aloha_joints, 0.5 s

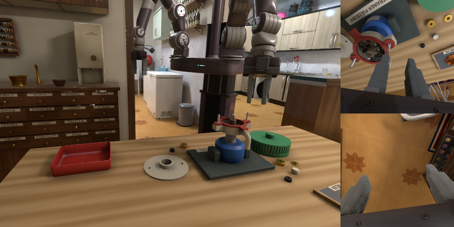R joints 15 9 27 124 0 20 -15, 321 -260 226, 0 0 -100, 0 100 0, 94. L joints 42 25 35 87 14 17 -29, 413 488 199, 26 13 -96, -44 90 1, 29. Torso joints 804. Base. Camera 982 710 305, -67 -69 -27, -73 69 3
[0.739, 0.436, 0.604, 1.522, 0.250, 0.304, -0.514, 0.31, 0.269, 0.149, 0.479, 2.164, -0.003, 0.351, -0.267, 1.00, 0.804, 0.000, 0.000, 0.000]

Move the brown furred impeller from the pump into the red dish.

[0.573, 0.511, 0.544, 1.543, 0.020, 0.160, -0.030, 0.31, 0.270, 0.147, 0.479, 2.167, 0.000, 0.351, -0.271, 1.00, 0.804, 0.000, 0.000, 0.000]
